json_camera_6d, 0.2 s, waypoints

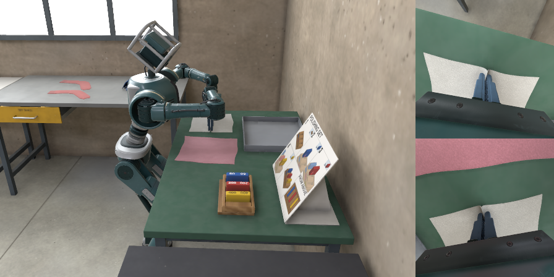R 16 -56 2051, 1 91 41, -100 -1 5, 3. L 27 -155 2261, 0 90 43, 100 2 -5, 3. Base. Camera 830, -1 -91 -42
{"right": {"position": [0.016, -0.056, 2.051], "rotation": [-0.047, 0.408, -0.912, -0.999, -0.010, 0.047], "gripper": 0.003}, "left": {"position": [0.027, -0.155, 2.261], "rotation": [0.055, -0.426, 0.903, 0.998, 0.019, -0.052], "gripper": 0.003}, "base": [0.000, 0.000, 0.000]}

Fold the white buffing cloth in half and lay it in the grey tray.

{"right": {"position": [0.017, -0.053, 2.052], "rotation": [-0.043, 0.410, -0.911, -0.999, 0.000, 0.047], "gripper": 0.006}, "left": {"position": [0.027, -0.152, 2.263], "rotation": [0.055, -0.425, 0.903, 0.998, 0.025, -0.049], "gripper": 0.006}, "base": [0.000, 0.000, 0.000]}
